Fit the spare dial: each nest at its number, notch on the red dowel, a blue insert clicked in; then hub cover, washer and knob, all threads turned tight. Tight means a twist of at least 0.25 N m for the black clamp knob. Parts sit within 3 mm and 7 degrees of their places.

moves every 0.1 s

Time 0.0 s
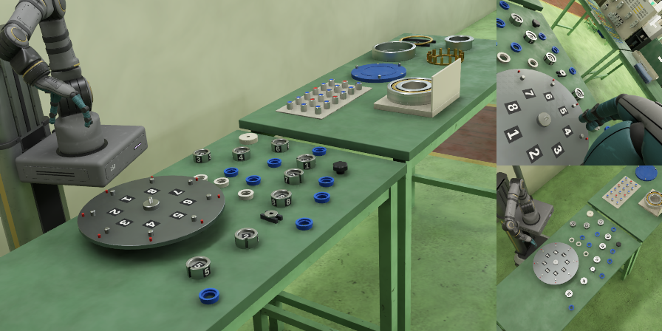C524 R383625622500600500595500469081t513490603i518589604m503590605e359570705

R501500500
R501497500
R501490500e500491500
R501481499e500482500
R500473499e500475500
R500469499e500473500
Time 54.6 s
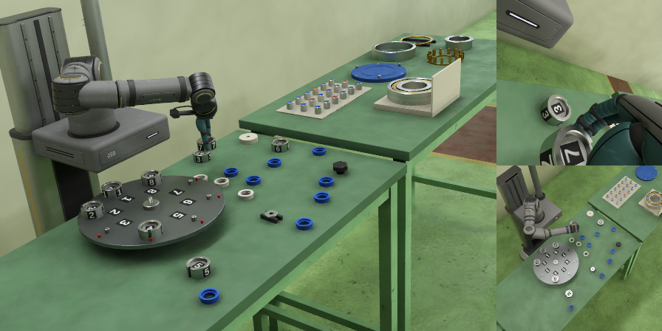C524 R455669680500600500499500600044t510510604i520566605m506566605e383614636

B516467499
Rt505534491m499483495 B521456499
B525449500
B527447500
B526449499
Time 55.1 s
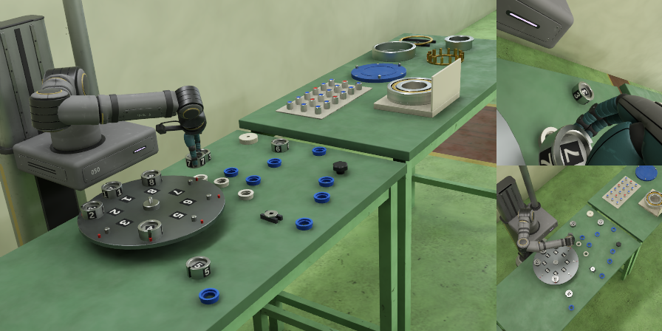C524 R449670652500600500499500600044t512510605i520566605m505566605e377614611

B522455499
B517465499
B511477500
hold
hold
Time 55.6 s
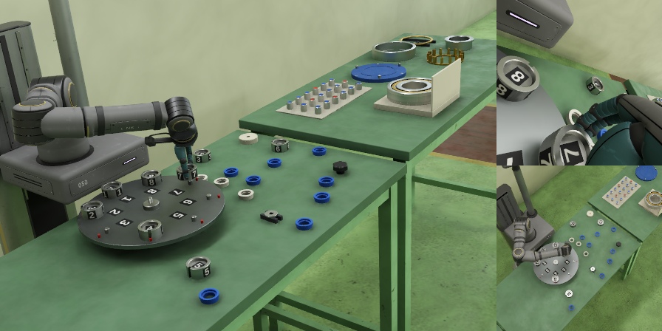C524 R445670637500600500499500600044t512510605i520566605m505566605e373614594

hold
hold
hold
R501505501500501500500
R502510503
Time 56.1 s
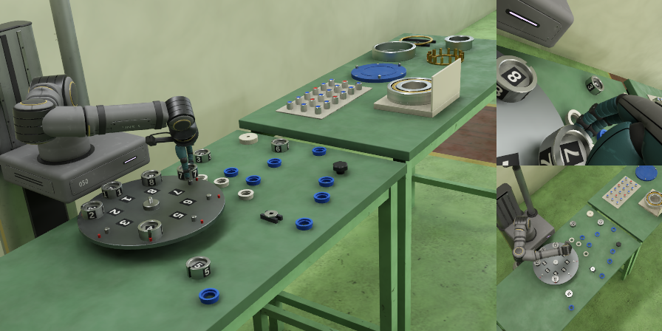C524 R446670638500600500499500600044t512510605i520566605m505566605e373614594

R502514503500502500500
R502513502
R501511501
R500509500500500500500
hold
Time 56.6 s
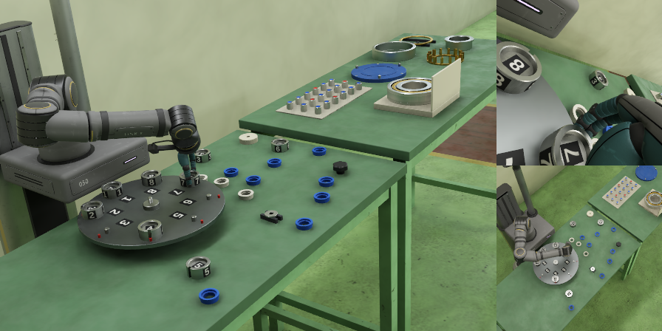C524 R446676639500600500501500600044t512510605i520566605m505566605e374616594

hold
R500500499
hold
Rt505534490
hold
Rt502518497i499491499m500491498
Rt499500500i500499500m500499500
